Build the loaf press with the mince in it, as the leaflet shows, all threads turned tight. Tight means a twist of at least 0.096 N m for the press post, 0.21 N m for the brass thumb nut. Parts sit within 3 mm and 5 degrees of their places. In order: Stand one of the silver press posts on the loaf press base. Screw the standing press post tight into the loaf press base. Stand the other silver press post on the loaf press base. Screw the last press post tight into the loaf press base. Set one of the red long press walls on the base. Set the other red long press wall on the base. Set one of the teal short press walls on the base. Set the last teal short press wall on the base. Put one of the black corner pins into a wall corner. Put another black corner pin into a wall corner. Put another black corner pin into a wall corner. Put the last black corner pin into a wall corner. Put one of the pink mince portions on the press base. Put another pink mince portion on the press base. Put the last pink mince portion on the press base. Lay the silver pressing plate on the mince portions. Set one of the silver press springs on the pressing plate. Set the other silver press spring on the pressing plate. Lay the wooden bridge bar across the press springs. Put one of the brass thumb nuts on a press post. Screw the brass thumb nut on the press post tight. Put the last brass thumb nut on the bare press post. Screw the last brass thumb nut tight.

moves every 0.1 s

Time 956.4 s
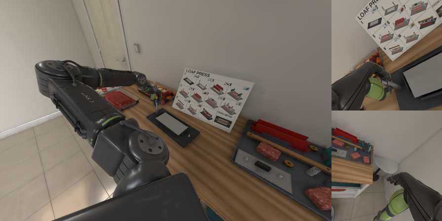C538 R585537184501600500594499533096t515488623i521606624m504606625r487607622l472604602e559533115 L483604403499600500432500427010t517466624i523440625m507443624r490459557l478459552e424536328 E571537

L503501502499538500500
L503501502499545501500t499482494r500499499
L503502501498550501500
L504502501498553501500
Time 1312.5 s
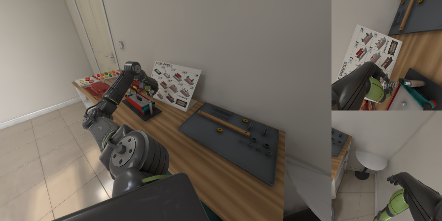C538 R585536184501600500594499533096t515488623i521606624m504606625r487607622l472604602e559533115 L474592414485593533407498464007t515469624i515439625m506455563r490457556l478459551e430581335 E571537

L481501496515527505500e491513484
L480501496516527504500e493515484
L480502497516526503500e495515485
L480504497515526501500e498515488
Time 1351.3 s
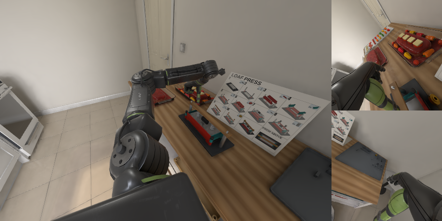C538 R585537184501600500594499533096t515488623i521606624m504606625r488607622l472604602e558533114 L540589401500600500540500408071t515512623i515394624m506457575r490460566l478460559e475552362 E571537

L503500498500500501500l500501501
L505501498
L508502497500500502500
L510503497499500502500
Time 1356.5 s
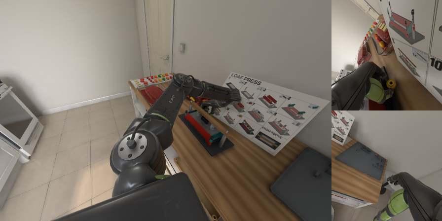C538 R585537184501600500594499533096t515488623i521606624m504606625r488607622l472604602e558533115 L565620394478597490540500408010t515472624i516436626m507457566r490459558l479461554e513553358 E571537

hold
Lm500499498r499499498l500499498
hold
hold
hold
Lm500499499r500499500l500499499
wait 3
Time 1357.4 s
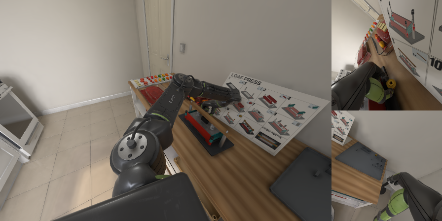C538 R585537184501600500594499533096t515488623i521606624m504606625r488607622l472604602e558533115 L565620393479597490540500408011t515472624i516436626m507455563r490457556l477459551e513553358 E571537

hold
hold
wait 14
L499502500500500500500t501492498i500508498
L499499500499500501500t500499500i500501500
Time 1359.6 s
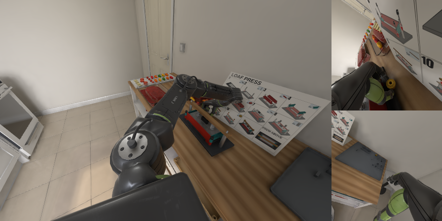C538 R585537184500600500594499533096t515488623i521606624m504606625r488607622l472604602e558533115 L565620393471594485536496407019t515477624i516430626m507455564r490457557l477460551e516553356 E571537

L500503500498502503500t500503500m500502507r500502507l501501507
L500503500m500501507r500500504
L499503499m500500505r500500502
Lm500499504r500500502l501500502
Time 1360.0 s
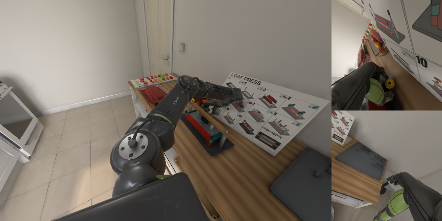C538 R585537184501600500594499533096t515488623i521606624m504606625r488607622l472604602e558533115 L566621393469594484534495406020t514477624i515427626m507457572r490458562l478460557e518554356 E571537

Lt501496501i499507500r500502504l501501502
Li500507500r500501504
Li500507499
Lt502495500i501508500
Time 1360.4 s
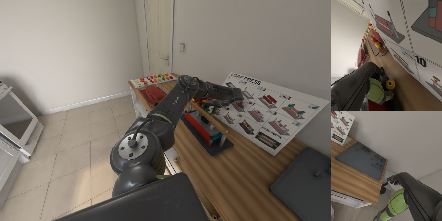C538 R585537184500600500594499533096t515488623i521606624m504606625r488607622l472604602e558533115 L566621393469594484534495406016t514476625i515433626m507456574r490460566l479461559e518554356 E571537

Lt501494500
Lt501496499i500503499
Lt502490498i501507497m500500499r500500499l500499499
Lt503485496i502512495m500500497r500500497l501500497
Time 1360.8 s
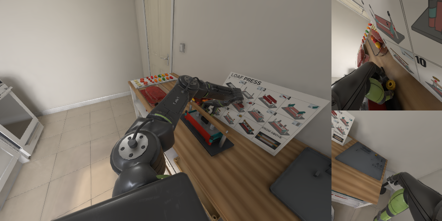C538 R585537184500600500594499533096t515488623i521606624m504606625r488607622l472604602e558533115 L566621393469594484534495406014t513476625i515436626m507456574r490460566l478461559e518554356 E571537

L497503501t503483496i502512496l501499497
Li502512496m500500497r500500497
Lm500500497r500500497l501499497
Lm500500497
Lm500500497r500500497l500500498
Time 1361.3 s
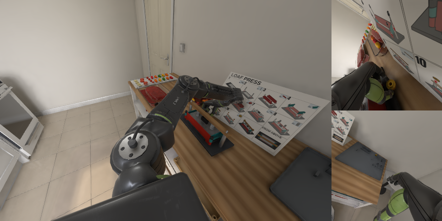C538 R585537184500600500594499533096t515488623i521606624m504606625r488607622l472604602e558533115 L566621393469594484534495406013t514474624i516438625m507456569r490460561l479460555e518554356 E571537

Lm500500497r500499497l500500498
hold
Lm500500497r500499497l500499498
hold
hold
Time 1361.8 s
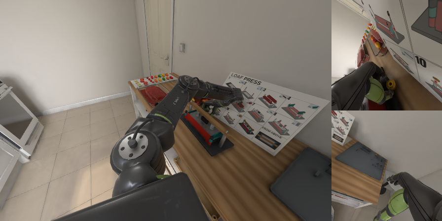C538 R585537184500600500594499533096t515488623i521606624m504606625r488607622l472604602e558533115 L566621393469594484534495406013t514474624i516438625m507456564r490459557l478459552e518554356 E571537

L499499500m500499498r500499499l500499499
L501493501500500500500
L502481501t502486496i501510497r500499499
L501470499t501491498i500506499r499499499
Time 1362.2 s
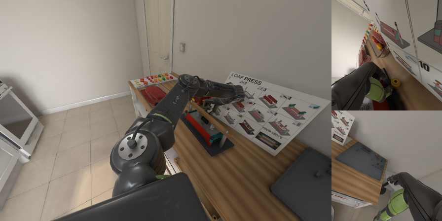C538 R585537184500600500594500533096t515488623i521606624m504606625r488607622l472604602e558533114 L567616393469594484534495406000t516462622i517446622m507455563r490458556l478458551e518553355 E571537

L502468493500504501500t500501501m500500501r500499500l500500501e498482499
L506471487499509503500t500502501i500499501r500500501e501482497
L513480476499516506500t499503502i499499502m499502512r500503510l501503509
L511492480500514506500t500500502i500500502
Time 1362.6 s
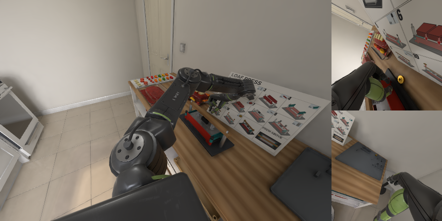C538 R585537184501600500594499533096t515488623i521606624m504606625r488607622l472604602e558533115 L570606387462592489518496402001t515466624i516443625m506457569r490460561l479461556e518546355 E571537

L504498491t499499501i500501501
Lt500496500i501505500
Lt500495500i501506500
L498500501t500508500i499494500
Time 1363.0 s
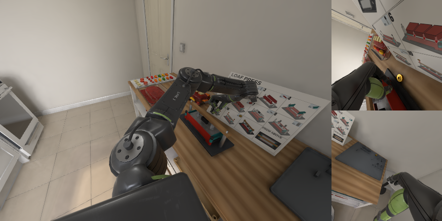C538 R585537184500600500594499533096t515488623i521606624m504606625r488607622l472604602e558533115 L570606386460591490517496401000t515462624i517447626m506457574r490460566l479461560e519546354 E571537

L499502503t500518500i498478500
L500505506501499500500i499479500
L500507507
L500507507i500496499
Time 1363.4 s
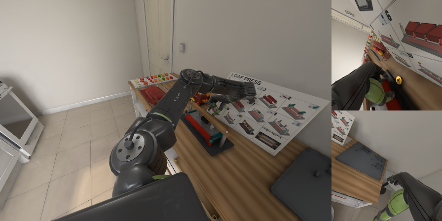C538 R585537184500600500594499533096t515488623i521606624m504606625r488607622l472604602e558533115 L570608389460591490518497402023t515480624i516426626m506457575r490460566l479461560e520547354 E571537

L499507506501500500500
L498507505501499500500
L498508505
L498509504501499500500
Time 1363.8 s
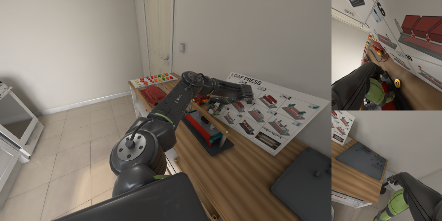C538 R585537184500600500594499533096t515488623i521606624m504606625r488607622l472604602e558533115 L570612391460591490519498402024t515481624i515426625m506457575r490460566l479461560e521550354 E571537

L498509503
L498509503501499500500
L497509502501499500500
L497509500501499499500
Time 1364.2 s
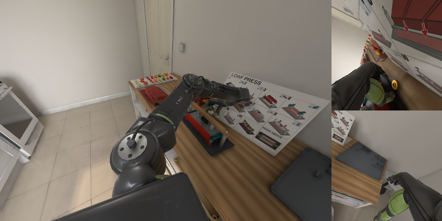C538 R585537184500600500594499533096t515488623i521606624m504606625r488607622l472604602e558533115 L570617392460591491520499402024t515481624i515426625m506457575r490460566l479461560e521552354 E571537

L497508500501499499500
L497507500
hold
hold
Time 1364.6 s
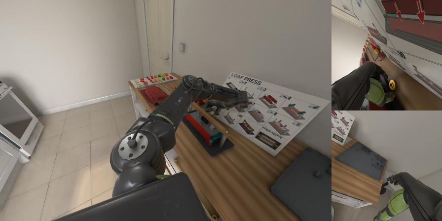C538 R585537184500600500594499533096t515488623i521606624m504606625r488607622l472604602e558533115 L569619392461591491521500402024t515481624i515426625m506457575r490460566l479461560e521553354 E571537

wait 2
L498500499
L498501500
L497502500
L497502500
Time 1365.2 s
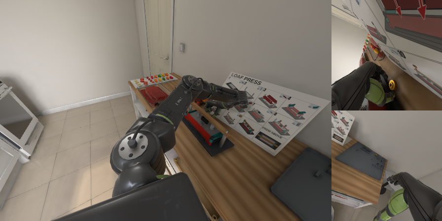C538 R585537184500600500594499533096t515488623i521606624m504606625r488607622l472604602e558533115 L568620392461591491521500402024t515481624i515426625m506457575r490460566l479461560e521554354 E571537

L498503499
L499503499
L499504499
L499503500
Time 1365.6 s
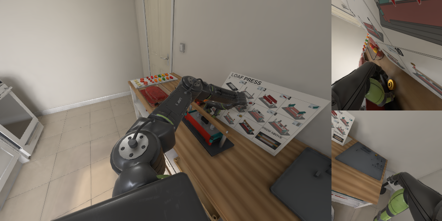C538 R585537184500600500594499533096t515488623i521606624m504606625r488607622l472604602e558533115 L568622392461591491521500402024t515481624i515426625m506457575r490460566l479461560e521555354 E571537

L499503500
L500502499
L500502499
L499502499
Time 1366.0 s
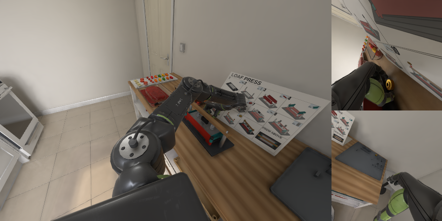C538 R585537184500600500594499533096t515488623i521606624m504606625r488607622l472604602e558533115 L568623392460591491521500402024t515480624i515426625m506457575r490460566l479461560e521555354 E571537

L499499499
hold
L499499500
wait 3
Lt501495500i500504500
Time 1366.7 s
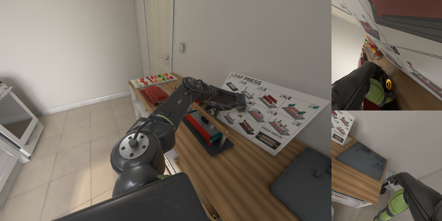C538 R585537184500600500594499533096t515488623i521606624m504606625r488607622l472604602e558533115 L568623392461591491521500402024t515480624i515426625m506457575r490460566l479461560e521555354 E571537

Lt500495500
Lt500495500i499504500
L499499500t500496500i499504500
Lt500496500i499504500
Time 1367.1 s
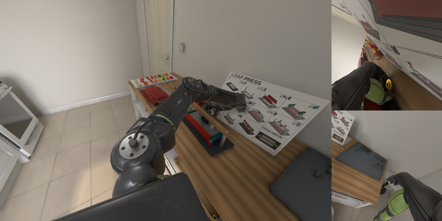C538 R585537184500600500594499533096t515488623i521606624m504606625r488607622l472604602e558533115 L568623392461591491521500402017t515476624i515430625m506457574r490460566l479461560e521555354 E571537

Lt500496500i500505500
Lt500496500i500505500
Lt501499500i501502500
Lt501494498i501506498m500500499r500499499l500499499
Lt502488497i502511497m500500497r500500497l501500497
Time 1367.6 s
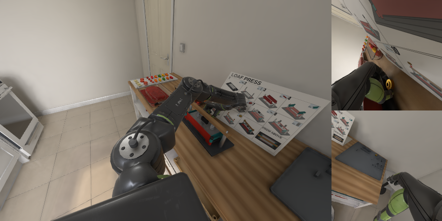C538 R585537184500600500594499533096t515488623i521606624m504606625r488607622l472604602e558533115 L568623392461591491521500402014t515474624i515433625m506457574r490460566l479461560e521555354 E571537

Lt502485496i502514496
Lt501488497i501511497m500500497r500500497l501500497
Lt500493499i500507499m500500497r500500497l501500497
Lt500495499i500505499m500500497
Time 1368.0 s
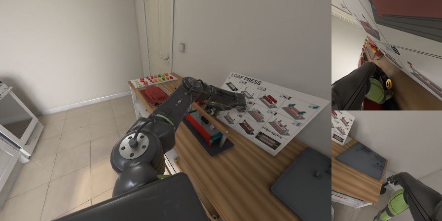C538 R585537184500600500594499533096t515488623i521606624m504606625r488607622l472604602e558533115 L568623392461591491521500402013t515473624i515433625m506457570r490460562l479461556e521555354 E571537

Lm500500497r500500497l500500498
Lm500500497r500499498l500499498
Lm500500497
hold
Lm500499499r500499499l500499499
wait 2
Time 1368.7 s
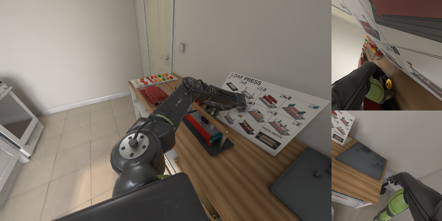C538 R585537184500600500594499533096t515488623i521606624m504606625r488607622l472604602e558533115 L568623392461591491521500402014t515473624i515433625m506456565r490459558l479459553e521555354 E571537

L500489500
L501479500
L502468498
L502463495501503499500t501494499i501507499r500499500
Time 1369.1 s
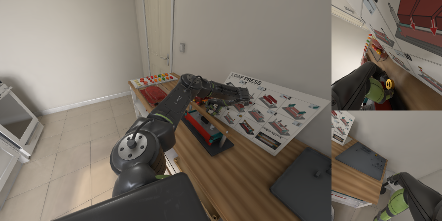C538 R585537184500600500594500533096t515488623i521606624m504606625r488607622l472604602e558533114 L569616392461592491521500402014t515473624i515433625m506456565r490459558l479459553e520552354 E571537

L502461490501509495500t501492498i501508498m500500499r499499499
L502462486501515491500t501491498i502510498m500499498l500499499
L504464481500519488500t501489497i502511497r500499498e465482510
L506470477500520488500t501488497i502512497
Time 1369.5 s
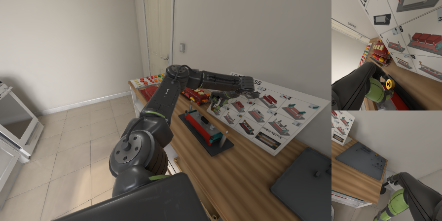C538 R584537184500600500594499533096t515488623i521606624m504606625r488607622l472604602e558533115 L571598386473596501497500400013t515473624i516433625m506455564r490457557l478458552e508545358 E571537

L508480473499521489500t501486496i502514496m500500499r500499499l500500499
L510490471497522489500
L511495470496522489500t501487497
L511497469496522489500
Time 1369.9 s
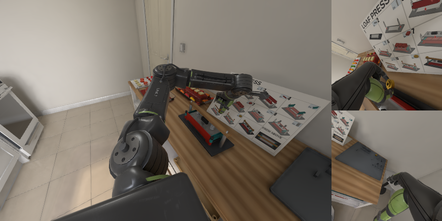C538 R585537184500600500594500533096t515488623i521606624m504606625r488607622l472604602e558533115 L576595374490599504465500406013t515472624i516433625m506455563r490457556l478458551e497545361 E571537

L512498469495522490500
L512498469494522490500
L512499470493522491500e484504502
L512500471493522491500
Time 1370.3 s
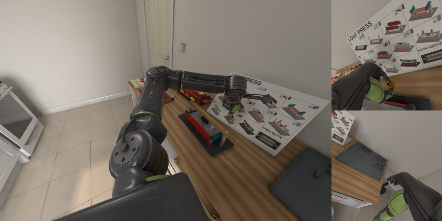C538 R585537184500600500594499533096t515488623i521606624m504606625r488607622l472604602e558533115 L583594360505600496436500423013t515473624i516434625m506455563r490457556l478458551e490547362 E571537

L512502474492521492500
L511505477490521492500
L510507481489522492500
L509510484489521493500
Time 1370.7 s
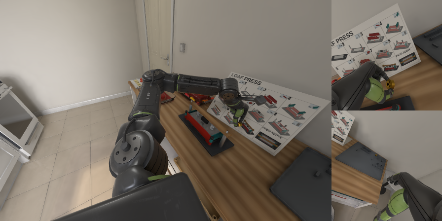C538 R585537184500600500594499533096t515488623i521606624m504606625r488607622l472604602e558533115 L588597350512597479415500448013t515473624i516434625m506455563r490457556l478458551e486550362 E571537

L510511485489521494500
L510511485488521495500
L511511485488521496500
L511511485488520497500
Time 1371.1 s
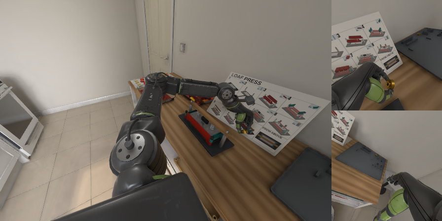C538 R585537184501600500594499533096t515488623i521606624m504606625r488607622l472604602e558533115 L593602343509591459403499477013t515473624i516434625m506455563r490457556l478458551e488554363 E571537

L512511485487521498500t501489497i501511497
L512512485487521499500t501493498i500507498
L511513484487521499500t501495499i500505499m500500501
L510515482486520500500r500500501l501500501
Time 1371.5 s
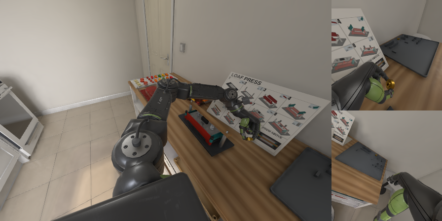C538 R585537184501600500594499533096t515488623i521606624m504606625r488607622l472604602e558533115 L597607336495581442400500507014t515473624i515433625m506455563r490457556l478458551e499559362 E571537

L509518480484519502500m500500502r500501501
L509521479483517503500t501494499i501507499
L507520481485514504500t500492498i501508498e538530482
L505517484488512504500t500494499i501507498m500500499r500499499e534527481
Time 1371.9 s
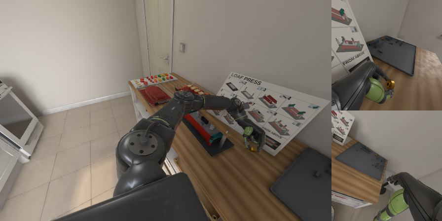C538 R585537184500600500594499533096t515488623i521606624m504606625r488607622l472604602e558533115 L601615327476565428405500531014t515473624i515433625m506455565r490458557l479458552e516571356 E571537

L502510491493507502500i501506498e520516487
Lm500501500r499500500
Lr500501501
Lm500500501
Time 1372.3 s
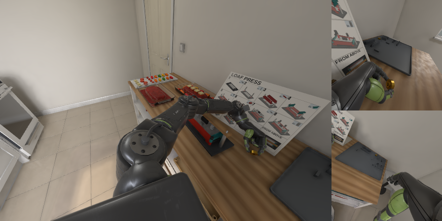C538 R584537184500600500594499533096t515488623i521606624m504606625r488607622l472604602e558533115 L601616326472562426406500535014t515473624i515433625m506456564r490458557l479458552e521575353 E571537

hold
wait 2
L499499500
hold
hold
